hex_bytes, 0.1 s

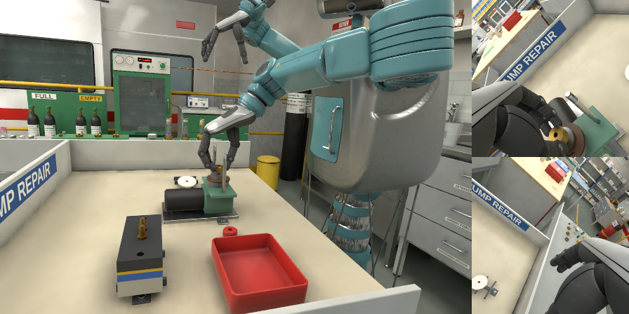R -36 -85 869, 0 100 0, -99 0 -12, 96, tips 15 -12 123, 21 106 124, 4 106 125. L -26 170 610, 0 100 0, 97 0 26, 16, tips 15 -32 124, 24 -63 125, 6 -63 125. Base. Camera 284, 2 24 97, 100 -6 0

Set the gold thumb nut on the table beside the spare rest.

8008008008008008000008008008008008008008008008008008027C6800800800FC3800800800800800800800800800800800800
